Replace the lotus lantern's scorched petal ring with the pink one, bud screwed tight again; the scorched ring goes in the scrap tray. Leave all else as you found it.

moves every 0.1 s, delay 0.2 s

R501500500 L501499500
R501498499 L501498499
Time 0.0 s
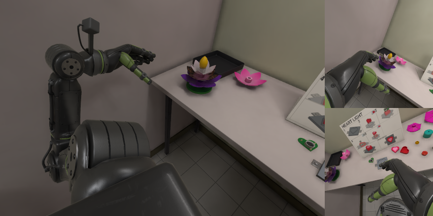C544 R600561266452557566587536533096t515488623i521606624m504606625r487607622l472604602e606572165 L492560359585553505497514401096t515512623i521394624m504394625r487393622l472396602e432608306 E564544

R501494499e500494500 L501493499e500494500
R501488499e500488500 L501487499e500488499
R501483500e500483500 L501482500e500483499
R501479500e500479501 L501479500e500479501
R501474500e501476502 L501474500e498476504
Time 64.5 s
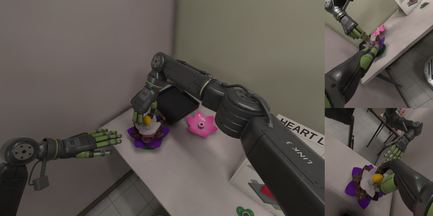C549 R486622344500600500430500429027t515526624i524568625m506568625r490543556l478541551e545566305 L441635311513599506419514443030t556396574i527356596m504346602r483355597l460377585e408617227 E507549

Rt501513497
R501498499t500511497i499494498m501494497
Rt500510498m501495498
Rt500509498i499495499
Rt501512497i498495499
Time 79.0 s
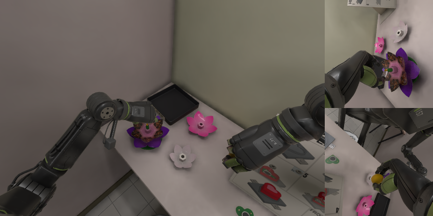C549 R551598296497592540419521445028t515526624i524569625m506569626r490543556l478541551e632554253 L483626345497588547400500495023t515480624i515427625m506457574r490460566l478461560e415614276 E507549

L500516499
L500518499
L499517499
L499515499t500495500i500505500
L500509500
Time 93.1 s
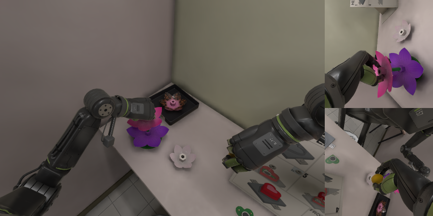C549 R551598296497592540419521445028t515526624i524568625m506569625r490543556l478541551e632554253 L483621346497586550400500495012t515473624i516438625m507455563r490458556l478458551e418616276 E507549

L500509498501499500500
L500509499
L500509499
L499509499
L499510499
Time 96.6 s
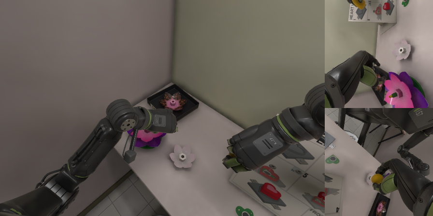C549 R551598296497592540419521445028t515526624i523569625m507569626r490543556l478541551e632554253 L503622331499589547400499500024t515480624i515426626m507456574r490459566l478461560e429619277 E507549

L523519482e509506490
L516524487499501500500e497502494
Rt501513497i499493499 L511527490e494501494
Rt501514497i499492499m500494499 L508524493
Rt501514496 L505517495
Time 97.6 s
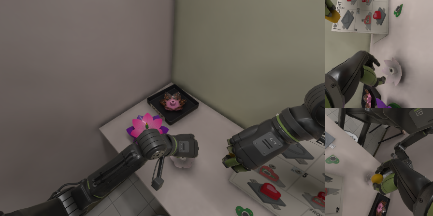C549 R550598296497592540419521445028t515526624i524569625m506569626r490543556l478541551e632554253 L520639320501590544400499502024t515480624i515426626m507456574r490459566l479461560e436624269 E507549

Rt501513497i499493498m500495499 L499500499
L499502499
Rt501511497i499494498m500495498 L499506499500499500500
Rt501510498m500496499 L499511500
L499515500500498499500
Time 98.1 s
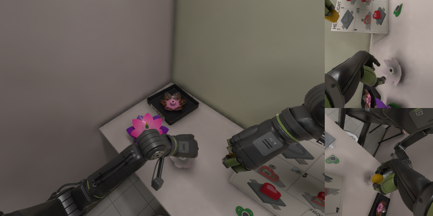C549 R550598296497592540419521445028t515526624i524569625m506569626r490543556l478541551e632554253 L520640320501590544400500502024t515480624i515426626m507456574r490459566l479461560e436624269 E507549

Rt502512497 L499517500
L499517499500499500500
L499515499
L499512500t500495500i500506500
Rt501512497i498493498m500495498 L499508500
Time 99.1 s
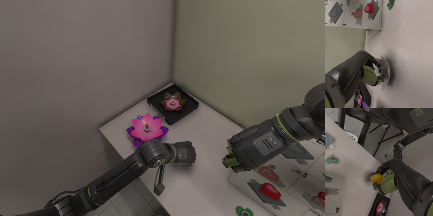C549 R551598296497592540419521445028t515526624i523569625m506569626r490543556l478541551e632554253 L519653320500590544400500500014t515474625i515434626m507456574r490459566l479461560e434625264 E507549

Lt500491498i501510497m500500498r500500498l500500499
Lt502484495i503516494m500500497r500500497l500500497
L499495499t502482495i503517494m500500497l501500497
L499489499t502481495m500500497r500500497
L499480500m500500497r500500497l501499498
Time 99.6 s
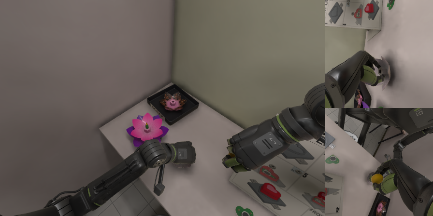C549 R551598296497592540419521445028t515526624i524569625m506569626r490543556l478541551e632554253 L519652320500590544400500500011t515473624i516437625m507456572r490459564l479461558e434625264 E507549

L499472500m500500497l500500498
Rt500514496i499492498 L499464499m500500497r500500497l500500498
L498459498m500500497l500500498e511497514
L497458500e509494520
L495462502m500500497r500499497l500499498e500487529
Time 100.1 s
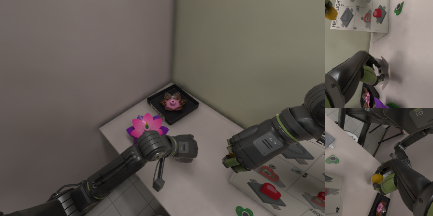C549 R551598296497592540419521445028t515526624i524569625m506569626r490543556l478541551e632554253 L519636320500590544400500500011t515473624i516437625m507456567r490460560l479460554e437624270 E507549

L488469506e493486527
L482475511
L475483517500499500500m500499498r500499499l500499499
L469490521
L462496526500498500500
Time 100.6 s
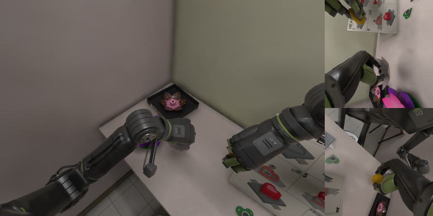C549 R550597296497592540419521445028t515526624i524569625m506569626r490543556l478541551e632554253 L514621324500590544400500499011t515473624i516437625m507456564r490459557l478459552e435619280 E507549

L459500529r500499499
L460502528500498500500
L461502527e476491497
L467501523e482493497
Rt502514497 L474501517501499500500
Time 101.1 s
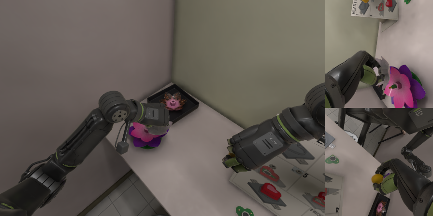C549 R551597296497592540419521445028t515526624i524569625m506569626r490543556l478541551e632554253 L491620340498590544400500496011t515473624i516437625m507455563r490457556l478458551e418612281 E507549

L483501511
L491500506500499501500
L495499503
hold
hold
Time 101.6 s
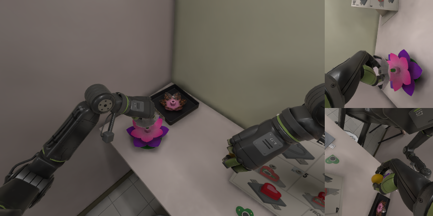C549 R551598296497592540419521445028t515526624i524569625m506569626r490543556l478541551e632554253 L483620346497590544400500495011t515473624i516437625m507455563r490457556l478458551e414610281 E507549

hold
Rt501513497
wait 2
L500500499
L500502499500500499500
L501504499
L501506499
L501508498501500500500
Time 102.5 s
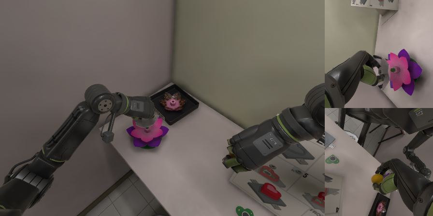C549 R551598296497592540419521445028t515526624i524569625m506569626r490543556l478541551e632554253 L483621346498590544400500495011t515473624i516437625m507455563r490457556l478458551e414611280 E507549

L500509498
L500508499
L499509499
L499509499
L499509499
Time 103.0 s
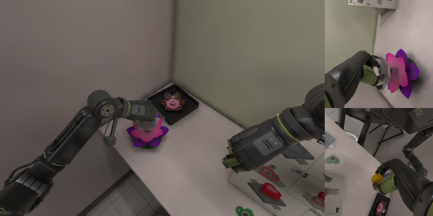C549 R551598296497592540419521445028t515526624i524569625m506569626r490543556l478541551e632554253 L484626346498589545400500495011t515473624i516437625m507455563r490457556l478458551e414612278 E507549

Rt501512497i499493499m500495499 L500509500
L500510500t503482495
L499507499
L499504499500499499500
hold
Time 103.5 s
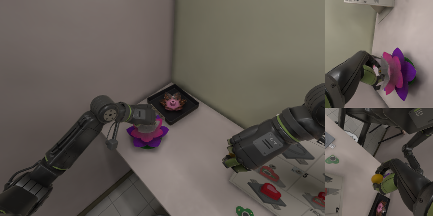C549 R551598296497592540419521445028t515526624i524569625m506569626r490543556l478541551e632554253 L484631346498590544400500495011t515473624i516437625m507455563r490457556l478458551e413613276 E507549

Rt501510497 L500500499500500500500
Rt501510498m500496499
Ri499494498
Lt502486496i502512496
Lt501495499i501504499
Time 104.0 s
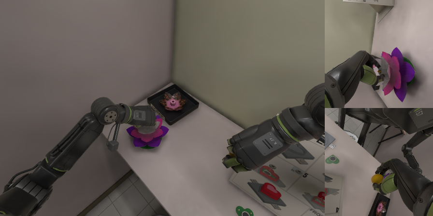C549 R551598296497592540419521445028t515525624i524569625m506569626r490543556l478541551e632554253 L484632346498589545400501494011t516473624i516437625m507455563r490457556l478458551e413614275 E507549

Lt500501500i500499500
Lt500503500i500497500
Rt501512497m500495498 Lt500505500i500495500
Lt500508500i500490500m500501505r500500503l500501501
Lt500505500i500493500m500501506r500501504l501502505
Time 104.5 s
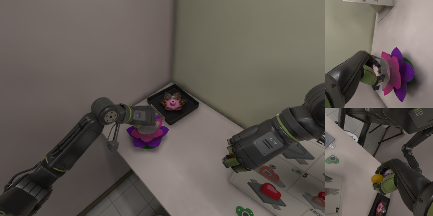C549 R551598296497592540419521445028t515525624i524569625m506569626r490543556l478541551e632554253 L484633346498590545400501494015t515475624i516435625m507455563r490457556l478458551e413614275 E507549

L499497499t500502500m499500507r500502507l500501504
Rt501513497i499493499 L499494499i499498500m499500506r500501504l500501503
L499489499m500500505r499499503l500500502
L499484499500501500500m500500502r500500502
L498480499m500500502r500500502l501500502
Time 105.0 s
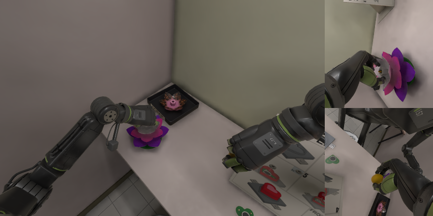C549 R551598296497592540419521445028t515526624i524569625m506569626r490543556l478541551e632554253 L484631346498590544400501494024t515480624i515427625m506456571r490459563l478460556e413613275 E507549

L497479498
Rt501511497 L495481496r500500502l500500502
L493485494r500501501
L492487494r500501501e497498499
Rt501511498m501496499 L492490495l501501501e497499499
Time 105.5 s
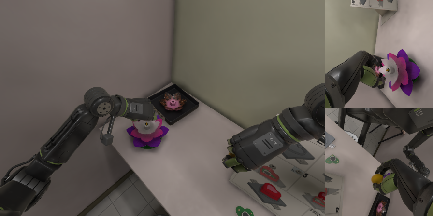C549 R551598296497592540419521445028t515526624i524569625m506569626r490543556l478541551e632554253 L482621345498590544400501495024t515480624i515426625m506456574r490459565l478460559e412611279 E507549

L495494496
Rt501512497m500495499 L497496497
L498497498
Rt502511497i498494498
hold
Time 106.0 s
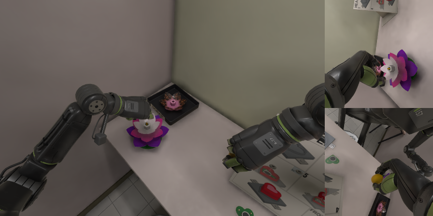C549 R551597296497592540419521445028t515526624i524568625m506569626r490543556l478541551e632554253 L480618343498590545400501495024t515480624i515426625m506456574r490460566l479461560e410610279 E507549

Rt501510498m500496499
Rt501512497
Lt515494500i500492500m500500505r500500501
Lt540473492i501469496m498489532r499500517l500501504
Lt551452477i504445484m497446551r496473548l496492529
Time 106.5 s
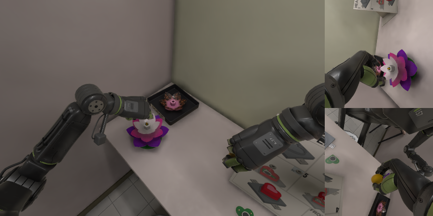C549 R551597296497592540419521445028t516525624i523569625m506569626r490543556l478541551e632554253 L480618343498590544400501495024t516480624i515426625m506456574r490460566l479461560e410609279 E507549

Lt536438461i509445476m498402529r491422546l488458544
Lt502438454i509465479m500402495r493402516l477425525
Lt488460469i508483486l483428500
Lt486480485i504492492r500469483l493457484
Lt495495496m500496495r501490491l500483487
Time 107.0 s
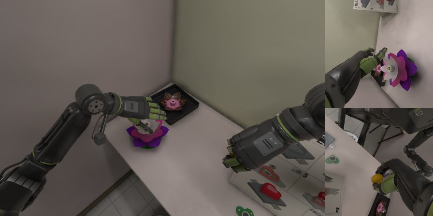C549 R551597296497592540419521445028t516526624i523569625m506569626r490543556l478541551e632554253 L480618343498590544400501495033t567407582i524362603m504356612r482377614l461407604e410609279 E507549

Rt500513497i499493498m500495498 L499499499t497498500i501497497m500498497r500494494l501493493
Rt500514497i499492498m500494498 L496500497499498499500t498500502i501498497m500499499
L492501494497496499500t498500502r500497498l501498497
Rt501515496 L484503489495494497500t499500500r500498498l500498498
Rt501514496 L477505484492491495500m500499499r500499499
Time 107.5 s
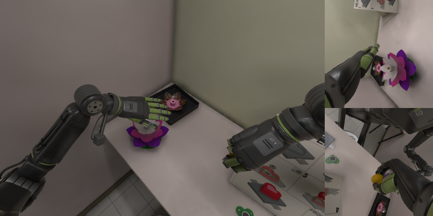C549 R551597296497592540419521445028t515526624i523569625m506569626r490543556l478541551e632554253 L479618342498590543400501493030t556396575i527356597m504346601r482357599l460378587e409610278 E507549

L472507480490488494500i500500501m500499498
Rt501513497 L469508478489487494500l500499498
L467509477488487494500e481498464
L467508477488487494500i500500499m500499498l500501500e483497462
R496500502500501500500 L468509478489486494500i500501500m500499498l500501501e484496462
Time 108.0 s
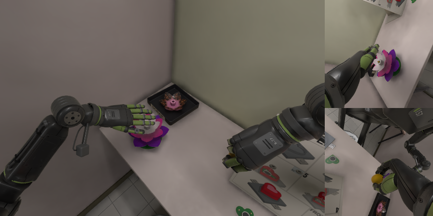C549 R551597296497592540419521445028t515526624i523569625m506569626r490543556l478541551e632554253 L465622332500596528404508473029t555396574i527356597m504348604r482355598l460376584e400609265 E507549

R492501506499502500500 L469511478489487494500m500498497e487496461
R484502511497502500500 L471514479491489494500
R477504517496503501500 L473519482493490493500m500497496
R471506522495504501500 L477526485495493494500
R467506525495505500500 L481531487498495494500
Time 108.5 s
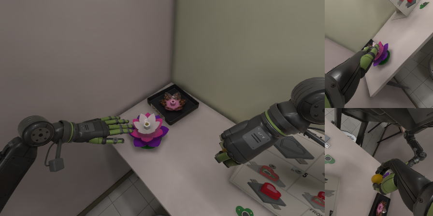C549 R546599300498593537417519447028t515526624i523569625m506569626r490543556l478541551e630555259 L449628319508599510415512450028t555396574i527357597m504349606r482355598l460377585e393608243 E507549

R466506526494505500500e473503541 L485536490501497494500
R466506526494505501500t501516496i499492498m500493498 L488540491503499494500
R466506526495505501500t501518495i499491498m500492497 L493539493503499495500e518510481
R466507526495505501500t502520495i499490498m500491497 L497535496503499496500
R466507526494505501500 L504528501503500497500
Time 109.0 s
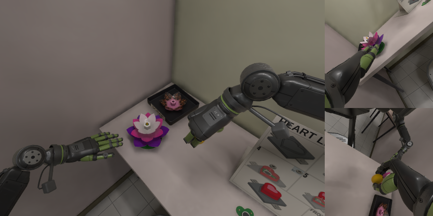C549 R528603313500597526413513453028t515526624i523569625m506569626r490543556l478541551e616557281 L441647313520597511420523444028t555396574i527357597m504349606r482355598l460377585e398609225 E507549

R466506526494505501500 L510521506
R467506526494505501500t501517495m500492497 L515513510
R466507526495505501500t501515496i499491498m500493498e463503521 L519508512
R466506526495505501500t501513496i499492498m500494498e461502519 L520504513
R467506525495505501500t501512497i499493498e459503517 L520502512
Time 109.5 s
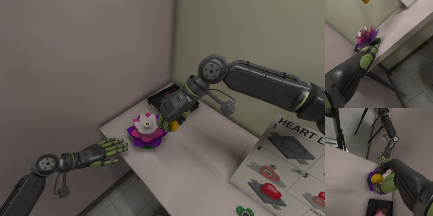C549 R509607328501599514408506460028t515526624i524568625m506569626r490543556l478541551e597561296 L445660316524596513421527444028t555396574i527357597m504349606r482355598l460377585e405615224 E507549

R469507524495504501500i499494498m500495498e458506514 L518502510
R470507523495503501500t501514496i499493498m500494498e459505510 L515503508
R475507519496500501500t502516496e460504508 L510502506
R481508515497496501500t502518495i498491498m500492497e461505506 L507501503
R489510510498492500500t502519495e466504503 L503501501
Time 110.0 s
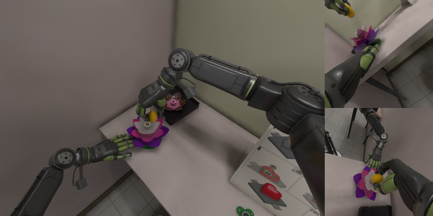C549 R491611341500600503406501466028t515526624i524568625m506569626r490543556l478541551e574563305 L454663322524596513421527444028t555396574i527357597m504349606r482355598l460377585e410619231 E507549

R493511505499488500500t502517496m500492498 L502502500m500499498
R497510501500487500500t501513497i499492499m500494499 L502504499m500497496
R500508499500487501500i499492498 L502507499m500497496
R502505499500491500500 L502509500m500497496
R502503499501495500500t501511497i499493498 L503510500m500499497
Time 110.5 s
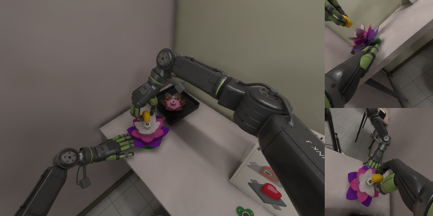C549 R485618345500600500415500447028t515526624i524569625m506569626r490543556l478541551e555566306 L455665323524596514422528444029t555396574i527357597m504347603r482355598l460377585e412620232 E507549

Rt501510498i499494499m500495498 L503509500499501501500m500500499
R502500500500499500500 L502507499m500504503
R501500500 L502506499m500504503
Lm500505503
Rm500496499 Lm500504503
